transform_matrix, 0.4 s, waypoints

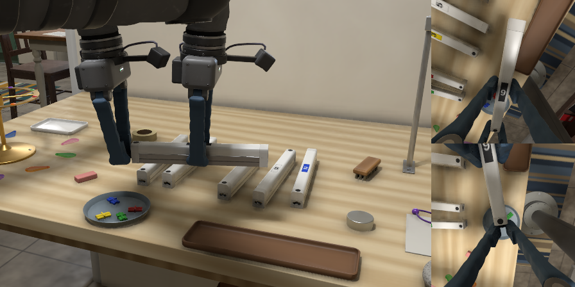R 371 187 115, 9 -5 -100, -47 -88 0, 10. L 485 126 123, -5 3 -100, -47 -89 0, 20. Camera 261 -555 410, 32 88 -35, 94 -35 0
right matrix: 0.881 -0.466 0.087 0.371 -0.463 -0.885 -0.048 0.187 0.100 0.002 -0.995 0.115; gripper: 0.010
left matrix: 0.884 -0.465 -0.050 0.485 -0.464 -0.885 0.030 0.126 -0.058 -0.003 -0.998 0.123; gripper: 0.020

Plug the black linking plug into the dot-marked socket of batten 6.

right matrix: 0.878 -0.471 0.088 0.367 -0.469 -0.882 -0.048 0.188 0.101 0.001 -0.995 0.115; gripper: 0.000
left matrix: 0.880 -0.471 -0.059 0.481 -0.470 -0.882 0.034 0.128 -0.068 -0.002 -0.998 0.122; gripper: 0.000
